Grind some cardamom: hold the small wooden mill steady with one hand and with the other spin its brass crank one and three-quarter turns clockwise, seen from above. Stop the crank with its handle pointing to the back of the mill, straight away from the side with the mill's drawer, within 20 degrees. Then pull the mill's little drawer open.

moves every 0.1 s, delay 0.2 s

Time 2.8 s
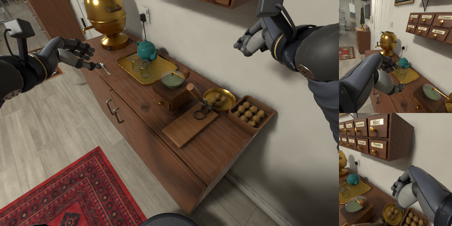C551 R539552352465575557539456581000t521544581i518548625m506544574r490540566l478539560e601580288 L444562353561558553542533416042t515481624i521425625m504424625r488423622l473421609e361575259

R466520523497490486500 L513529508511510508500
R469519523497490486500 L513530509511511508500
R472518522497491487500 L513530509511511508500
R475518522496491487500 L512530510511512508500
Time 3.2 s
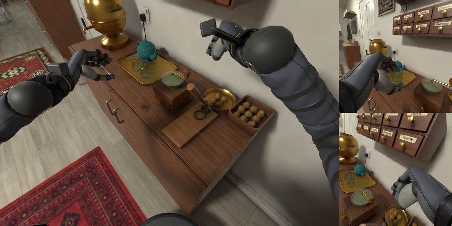C551 R525561362475583549517454587000t521544581i518548625m506544574r490540566l478539560e591579295 L451573357561558553523551417043t515482624i521424625m504424625r488423622l473421609e364584259

R476518522496490487500 L512531511511512507500
R482517521496490488500 L513531511511512507500
R492517521496492489500 L513532511510512507500
R502516519497493491500 L514531512510513507500
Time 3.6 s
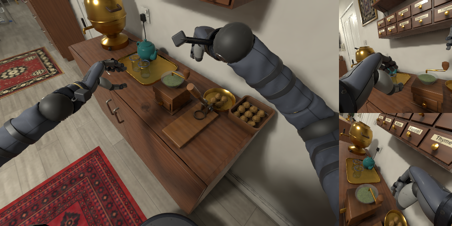C551 R516569371486590541496458591000t521544581i518548625m506544574r490540566l478539560e584577301 L458586363564557551501566425043t515482624i521424625m504424625r488423622l473421609e369591261

R509514517498494493500 L515531512510513506500
R509509511499496495500 L517529512510512506500
R504504504 L519528511509511506500
L519524510507509505500
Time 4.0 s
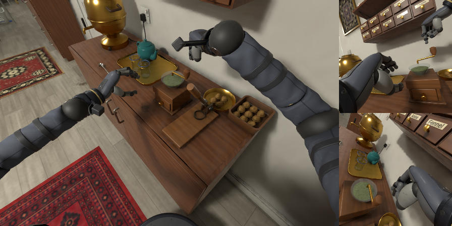C551 R519575378493593537483463591000t521544581i518548625m506544574r490540566l478539560e585575301 L466599368568557547480575437043t515482624i521424625m504424625r488423622l473421609e373593269

L518520508506507504500
L512514505504504503500
L505507501501502501500
hold
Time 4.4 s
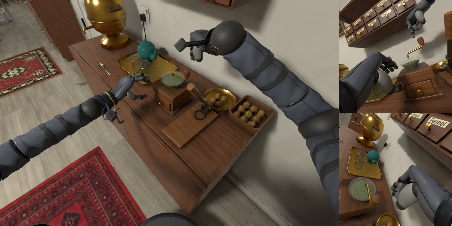C551 R519575379493593537483462591000t521544581i518548625m506544574r490540566l478539560e585575301 L474608372569557544468579447043t515482624i521424625m504424625r488423622l473421609e378594277

hold
hold
L498501499
R498501499
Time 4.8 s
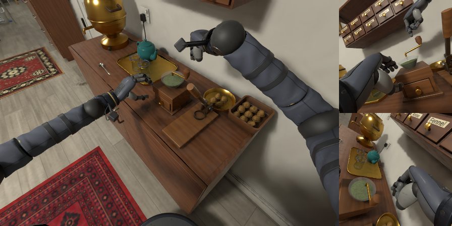C551 R519575379493593537483462591000t521544581i518548625m506544574r490540566l478539560e585575301 L474608372569557544468579447043t515482624i521424625m504424625r488423622l473421609e379594277

R497501498 L497502499
R496501498
hold
R498501499 L498501499
hold
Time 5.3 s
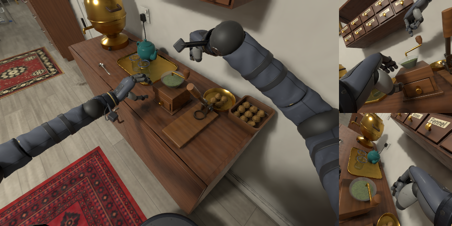C551 R518575378493593537483462591000t521544581i518548625m506544574r490540566l478539560e585575301 L474608372569557544468579447043t515482624i521424625m504424625r488423622l473421609e378594277

R499501499 L500501499
R500505498 L507504501500499500500
R501511497e515505490 L516508504
R501515495e516507489 L521513505500499500500
R500515494 L521516505
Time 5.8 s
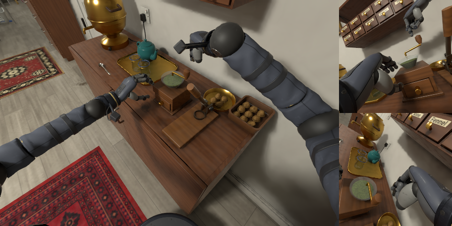C551 R519578378493593537483462591000t521544581i518548625m506544574r490540566l478539560e586576300 L477610373569558544468579447043t515482624i521424625m504424625r488423622l473421609e381596278

R498513494 L513518502500499499500
R496510494 L505516500
R496506495 L499513499
Lr500503500
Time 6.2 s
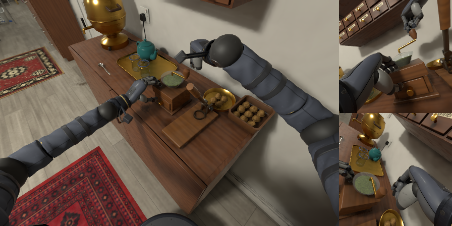C550 R519583376493593537483462591000t521544581i518548625m506544574r490540566l478539560e587579298 L484614375569556546470580448045t515482624i521424625m504421625r488420622l473421609e388602280

Lm500505499r500506500
Lm500506499
Lm500507499r500507499
Lm499508499r500508499
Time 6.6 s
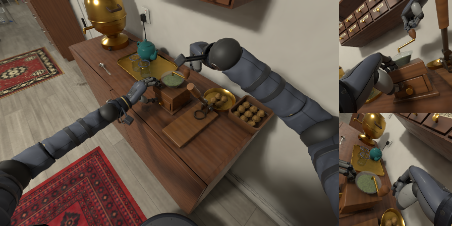C550 R519583376493593537483462591000t521544581i518548625m506544574r490540566l478539560e587580298 L484615375569556546470580449046t515482624i521424625m504420625r488419622l473421609e388603280

R499502501 Lr500509499
R499502502 Lm499509499
Lm500509499r500509499
Lm500509499r500509499
Lm500509499r500510499
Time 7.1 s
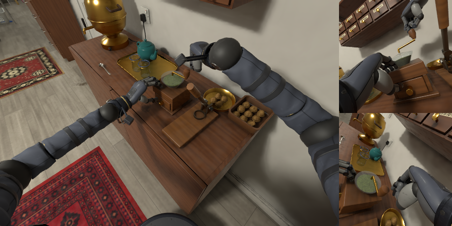C550 R519583376493593537483462591000t521544581i518548625m506544574r490540566l478539560e587580298 L484614375569555547470580449045t515482624i521424625m504421625r487421622l473421609e388603280

Lm500510499
R496502498 Lr500510499
R492503492499501501500 Lm500510499
R487504485 Lr501510499
R481502480 Lm500510498
R473502478 Lr501510498
